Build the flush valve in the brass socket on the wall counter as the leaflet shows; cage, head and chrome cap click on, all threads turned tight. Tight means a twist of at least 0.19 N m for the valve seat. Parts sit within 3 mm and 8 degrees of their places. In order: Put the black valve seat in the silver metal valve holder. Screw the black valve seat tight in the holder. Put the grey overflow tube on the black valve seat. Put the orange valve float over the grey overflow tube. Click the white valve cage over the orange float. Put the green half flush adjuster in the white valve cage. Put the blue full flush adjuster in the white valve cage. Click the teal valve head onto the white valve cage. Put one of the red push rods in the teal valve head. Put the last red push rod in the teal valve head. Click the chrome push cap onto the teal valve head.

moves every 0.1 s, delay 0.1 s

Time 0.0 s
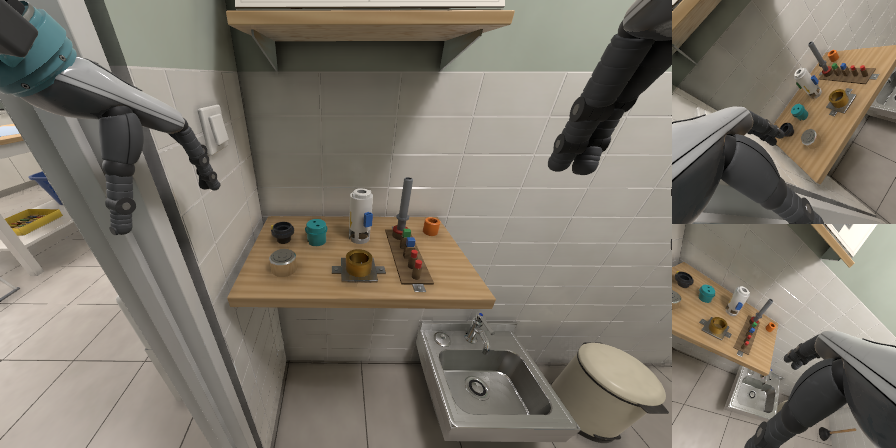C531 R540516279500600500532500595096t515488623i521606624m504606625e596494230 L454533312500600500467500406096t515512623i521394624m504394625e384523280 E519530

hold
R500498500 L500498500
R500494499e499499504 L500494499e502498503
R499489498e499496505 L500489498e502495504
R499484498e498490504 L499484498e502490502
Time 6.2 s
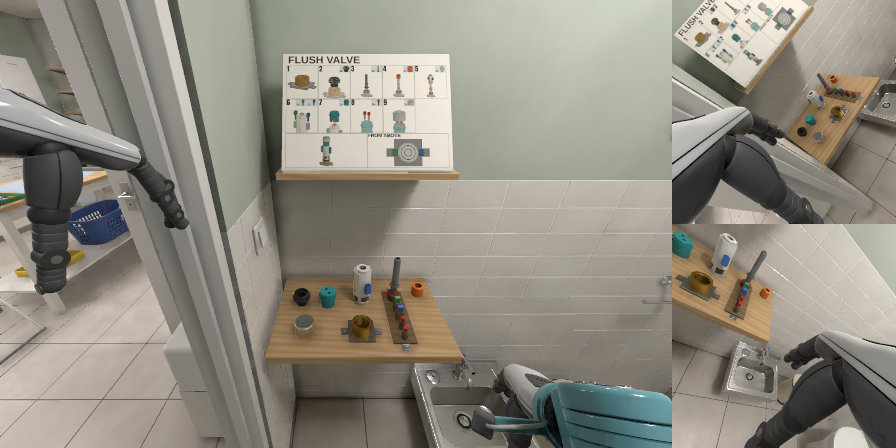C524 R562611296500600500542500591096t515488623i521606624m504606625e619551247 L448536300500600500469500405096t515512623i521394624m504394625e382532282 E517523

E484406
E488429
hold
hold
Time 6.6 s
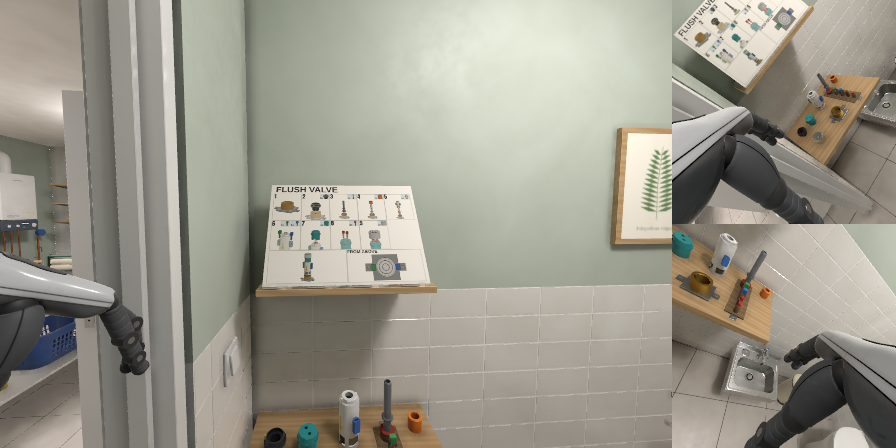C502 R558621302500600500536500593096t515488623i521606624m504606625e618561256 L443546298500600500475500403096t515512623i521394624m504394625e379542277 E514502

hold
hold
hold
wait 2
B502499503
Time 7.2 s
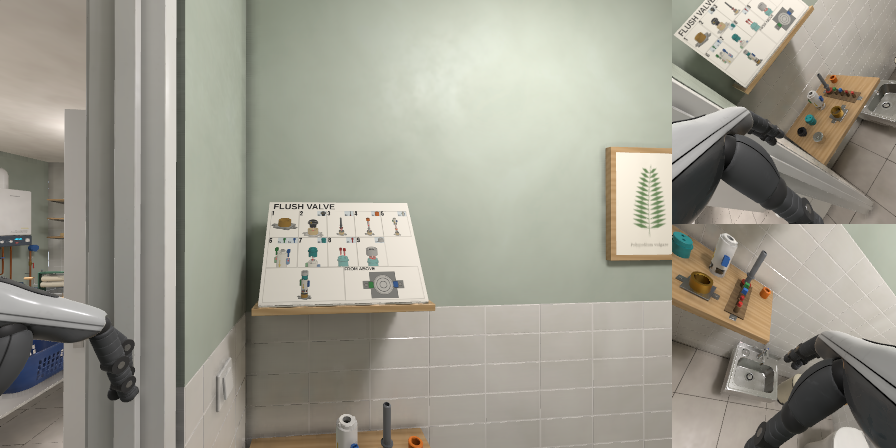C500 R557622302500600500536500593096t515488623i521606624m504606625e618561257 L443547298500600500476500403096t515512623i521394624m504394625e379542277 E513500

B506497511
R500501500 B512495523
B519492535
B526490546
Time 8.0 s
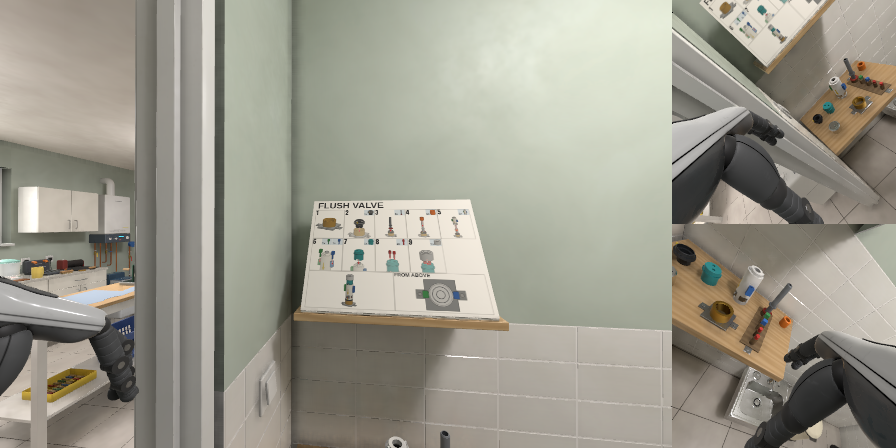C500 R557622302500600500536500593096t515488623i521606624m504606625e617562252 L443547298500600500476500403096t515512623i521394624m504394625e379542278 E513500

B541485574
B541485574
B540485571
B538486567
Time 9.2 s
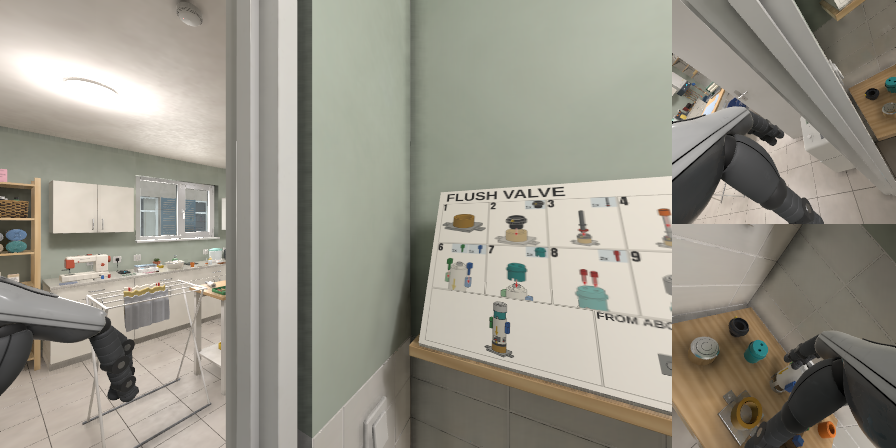C500 R557622302500600500536500593096t515488623i521606624m504606625e617561257 L443547298500600500476500403096t515512623i521394624m504394625e378542276 E513500

hold
hold
hold
hold
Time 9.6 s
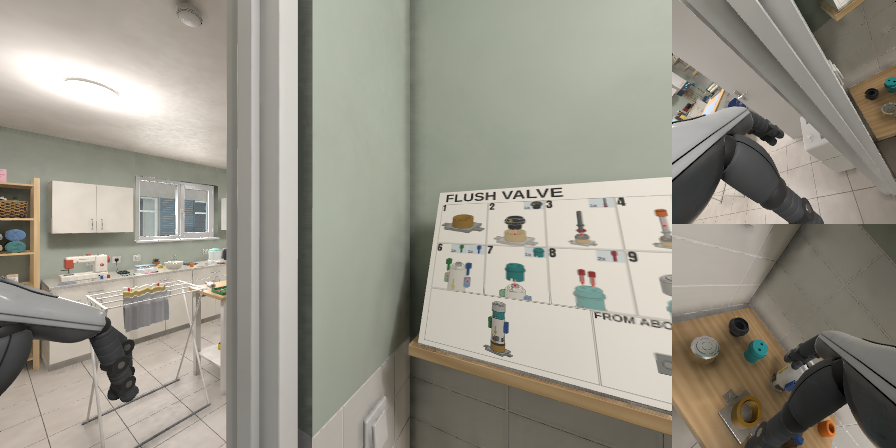C500 R557622302500600500536500593096t515488623i521606624m504606625e618562257 L443547298500600500476500403096t515512623i521394624m504394625e379542277 E513500

E499501
E488514
E463540
E432574
E405603
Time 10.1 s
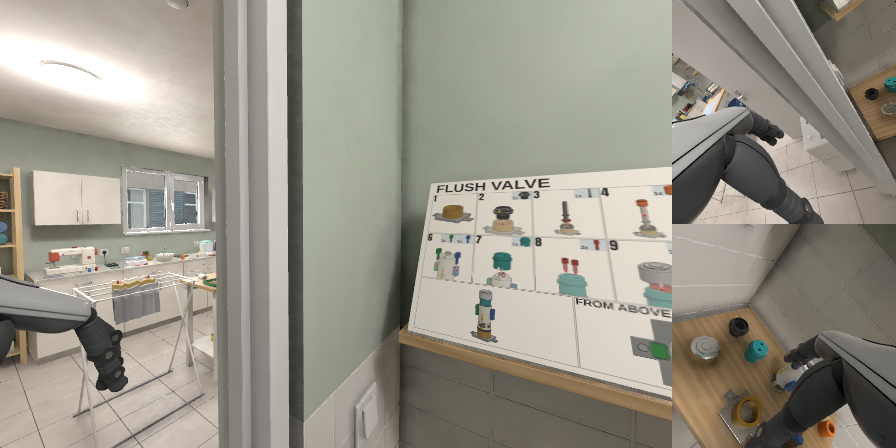C504 R553620305500600500531500595096t515488623i521606624m504606625e616560263 L439545295500600500481500402096t515512623i521394624m504394625e376541269 E510503

E390619
E390619
E405603
E434572
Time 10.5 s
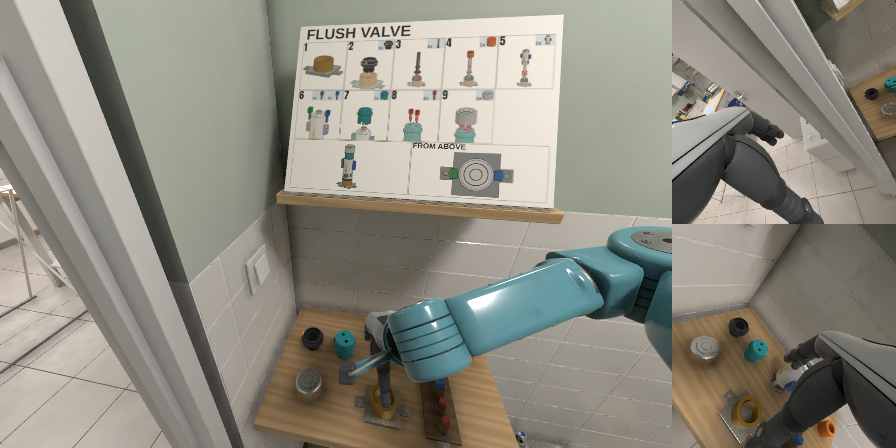C531 R513607318500600500487500599096t515488623i521606624m504606625e588547307 L415532260500600500525500403096t515512623i521394624m504394625e369528210 E485531

hold
hold
hold
hold
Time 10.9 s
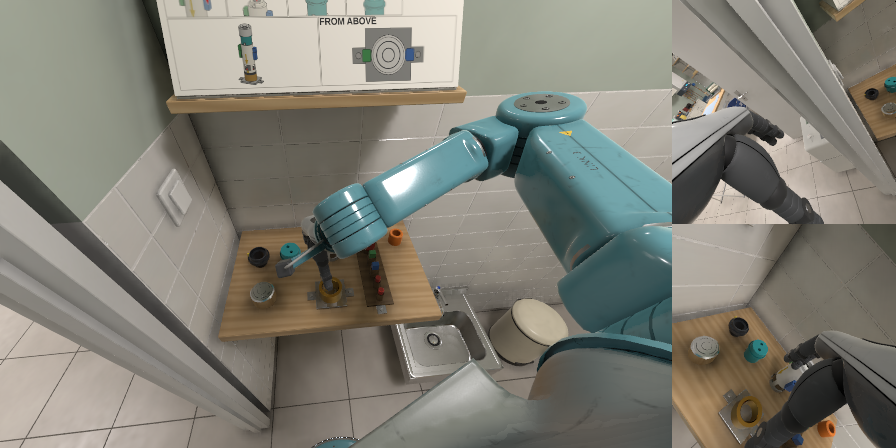C545 R491601320500600500465500594096t515488623i521606624m504606625e566541327 L408526241500600500546500411096t515512623i521394624m504394625e375521182 E472545

hold
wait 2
R492505506500497500500t500505501i500495501m500495500
R484511513500493500500
R475518519500490500500t500504501i500495501m500495500
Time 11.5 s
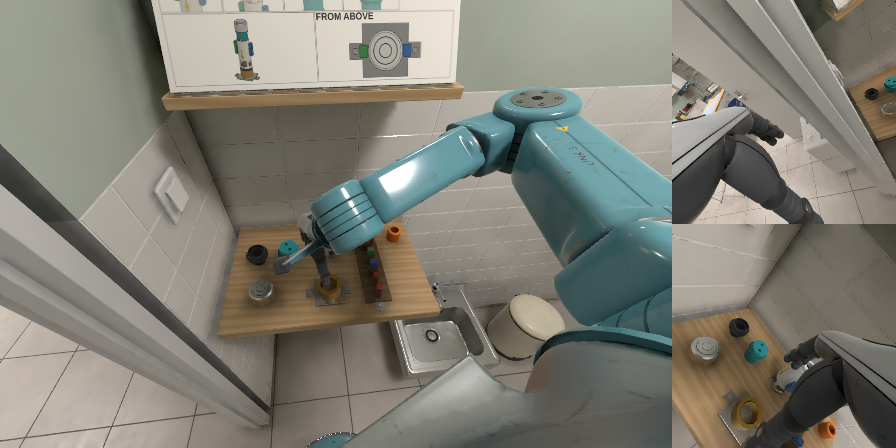C546 R490602321500600500463500593096t515489623i521604625m504605625e565541327 L408526241500600500547500412096t515512623i521394624m504394625e375521182 E472545

R468522525500487500500t500505500i500496500m500495500
R464524528500485501500t500506501i500496501m500499500e481509501
R463525529500485501500t500519502i500489501m500495500e479509501
R463525528500485501500t500503500i500498500m500498500e476511500
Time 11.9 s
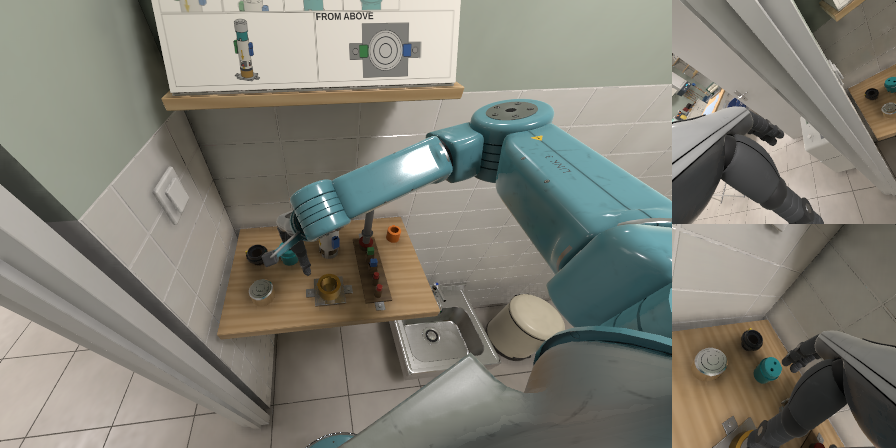C546 R479609330501600500449501586089t515495624i521598626m504600625e559545328 L408526241500600500547500412096t515512623i521394624m504394625e375521182 E472545

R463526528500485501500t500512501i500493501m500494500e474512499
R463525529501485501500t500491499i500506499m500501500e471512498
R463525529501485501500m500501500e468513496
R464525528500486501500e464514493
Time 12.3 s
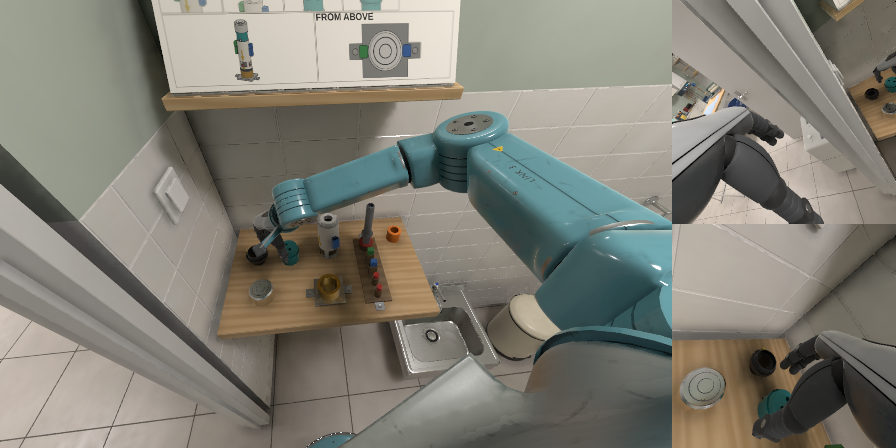C546 R461622344501600499429501571073t515506626i521592627m504595625e548549328 L408526241500600500547500412096t515512623i521394624m504394625e375521182 E472545

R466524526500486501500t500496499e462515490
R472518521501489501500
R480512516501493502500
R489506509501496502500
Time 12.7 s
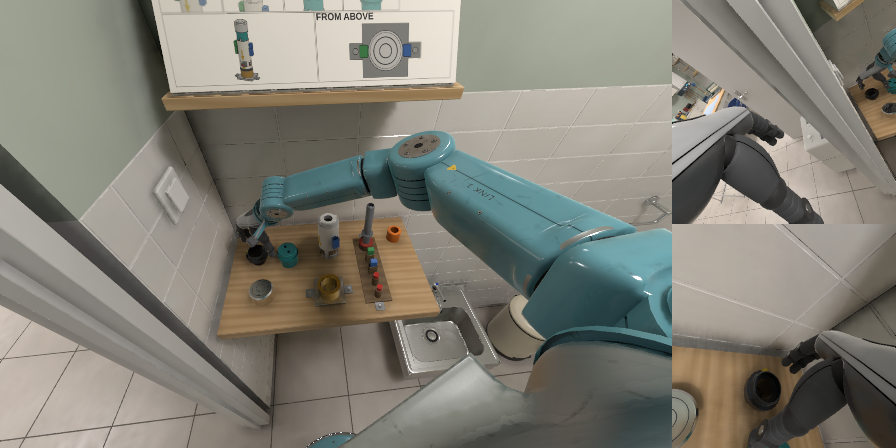C546 R447631354501600499417501556086t515497625i521597625m504597625e532555324 L408526241500600500547500412096t515512623i521394624m504394625e375521182 E472545

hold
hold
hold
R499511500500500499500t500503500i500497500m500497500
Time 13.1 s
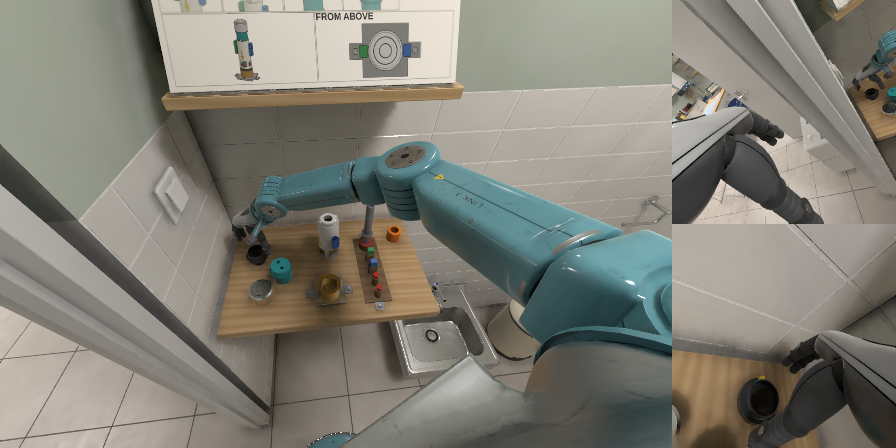C546 R444633357499600500415499553086t515496624i521597625m504597625e529558322 L408526241500600500547500412096t515512623i521394624m504394625e375521182 E472545

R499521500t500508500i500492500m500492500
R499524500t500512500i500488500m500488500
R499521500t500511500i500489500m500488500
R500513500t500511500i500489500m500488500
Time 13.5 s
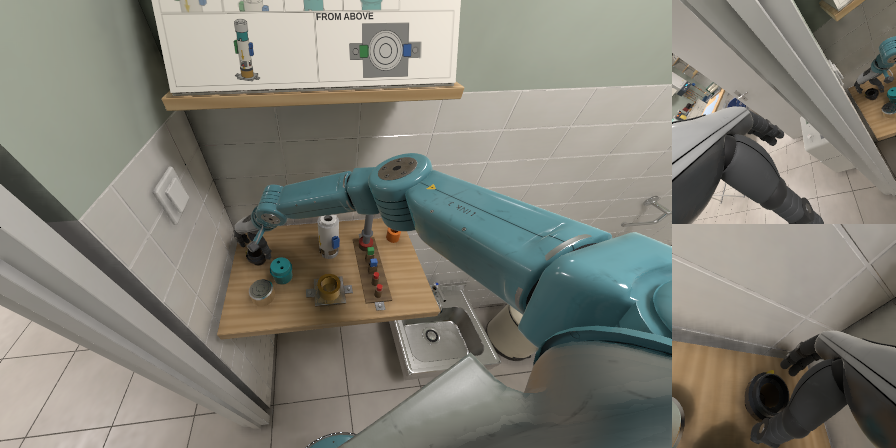C546 R444639357501600500415500552076t515501625i521592625m504592625e526562320 L408526241500600500547500412096t515512623i521394624m504394625e375521182 E472545

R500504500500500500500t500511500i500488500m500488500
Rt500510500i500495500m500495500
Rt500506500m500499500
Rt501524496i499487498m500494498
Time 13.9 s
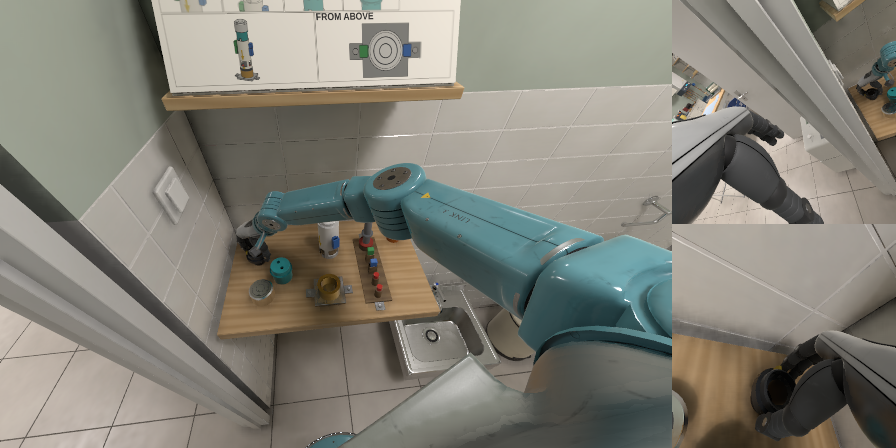C546 R444643357500600500415500552055t515510625i521581626m504580626e525565319 L408526241500600500547500412096t515512623i521394624m504394625e375521182 E472545

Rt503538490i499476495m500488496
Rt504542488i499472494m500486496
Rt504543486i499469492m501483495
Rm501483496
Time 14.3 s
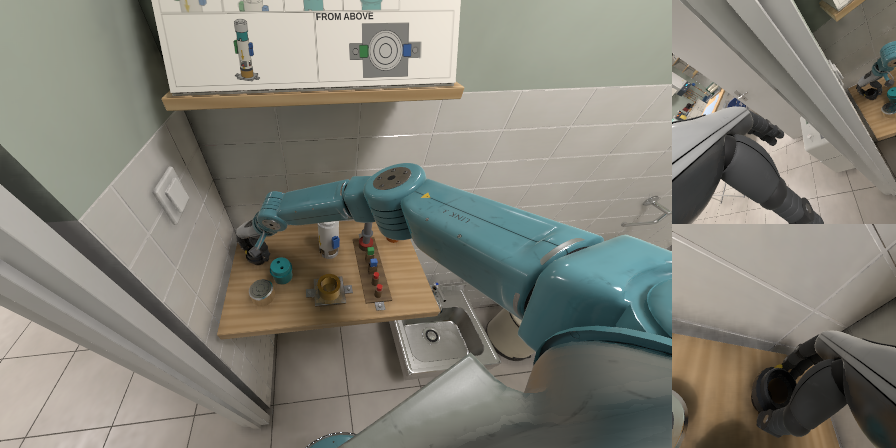C546 R444643357500600500415500552052t516514625i521581626m503580625e525565319 L408526241500600500547500412096t515512623i521394624m504394625e375521182 E472545

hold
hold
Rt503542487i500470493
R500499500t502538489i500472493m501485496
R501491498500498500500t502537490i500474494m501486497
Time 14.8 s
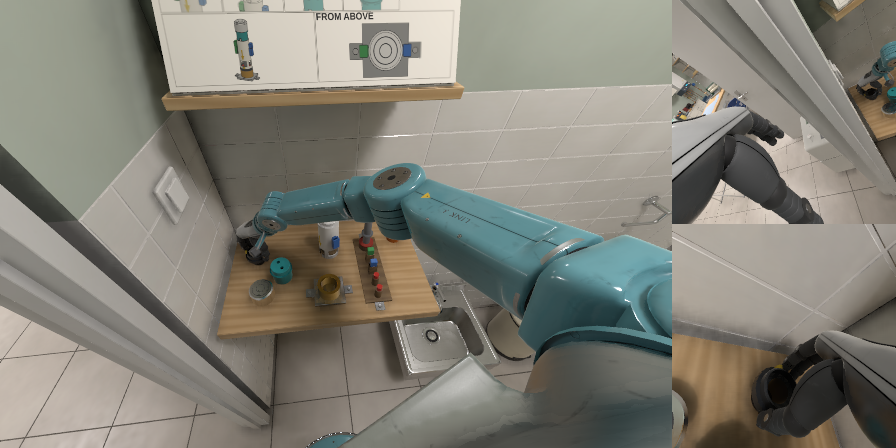C546 R444643357500600500415500552051t516513624i521580625m504579625e525565319 L408526241500600500547500412096t515512623i521394624m504394625e375521182 E472545

R502481495500495500500t502535491i499475495
R505477490500490500500t502533492i499477495m500487497e516482511
R508478485499485500500e519483511
R510480483499482500500t501532493i499478496m500488497e521488509
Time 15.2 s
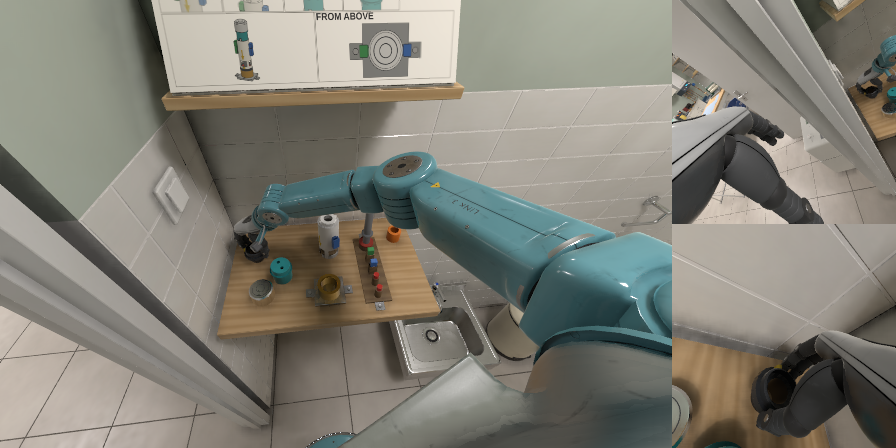C546 R445637354500600500411500546052t515513624i522580625m504579625e529560322 L408526241500600500547500412096t515512623i521394624m504394625e375521182 E472545

R512482483500481500500m501488497e521492508
R514486484500481500500t501533492e521495506
R516489485499481500500t502534491i499477495m501487497e520498505
R517491486499481500500t503537490i499475494m501486496
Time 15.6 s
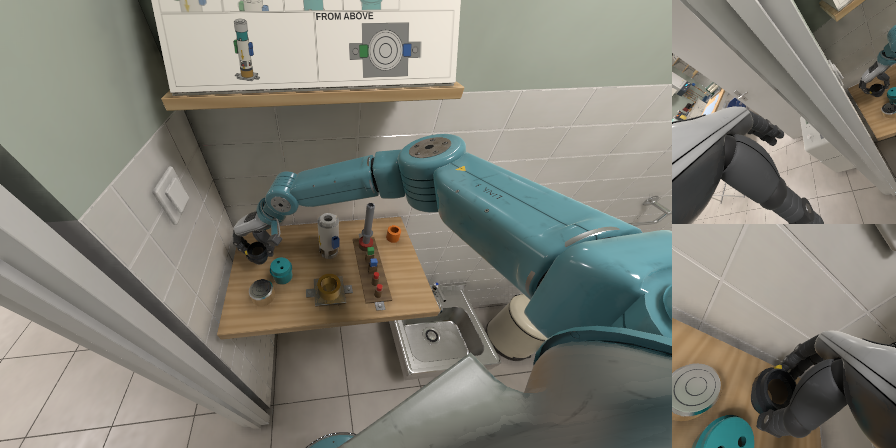C546 R450629347500600501402500520052t515513624i522580625m504579625e539556325 L408526241500600500547500412096t515512623i521394624m504394625e375521182 E472545

R520493487499481500500t503540488i499473493m500485496
R522495488499482500500t504542487i499472493m500484496
R524496489499482500500
R525497490500481500500
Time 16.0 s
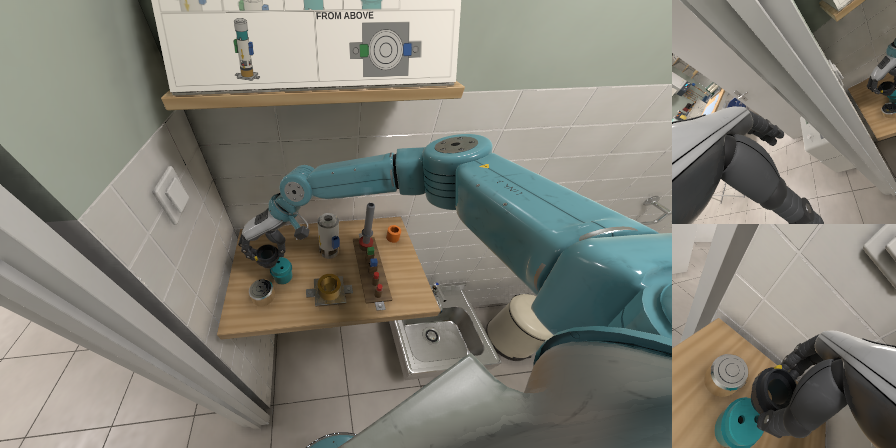C546 R458626341500600500400500492052t515513624i522580625m504579625e548556327 L408526241500600500547500412096t515512623i521394624m504394625e375521182 E472545

R526499491500481500500t504541488m501485496
R528501491499482499500t504539489i498474494
R529501492499482499500t503537491i498475495m501486497
R529501493500481500500t503535491i499476495m501487497e516500499
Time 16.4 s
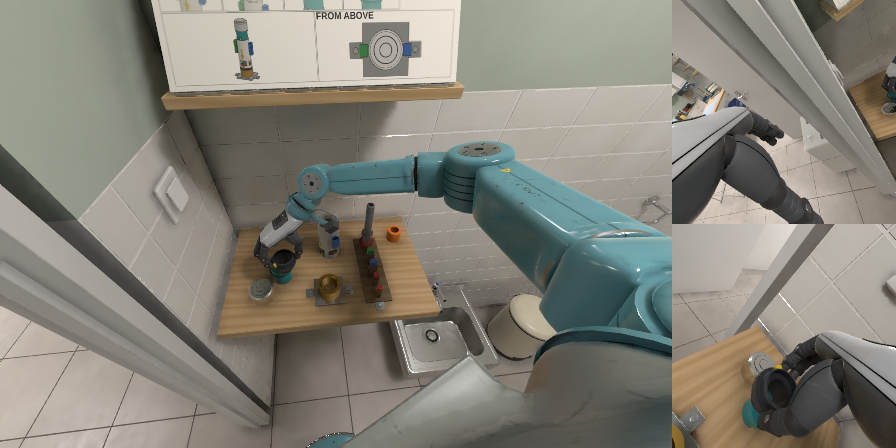C546 R470625337500600500406500465052t515513624i522580625m504579625e556559326 L408526241500600500547500412096t515512623i521394624m504394625e375521182 E472545

R529502493500481500500t503534491i500477495e516499498
R530503493500482500500t503533492m500488497e514501498
R530505493499482499500
R529507493499482499500t503535491i498476495m500487497
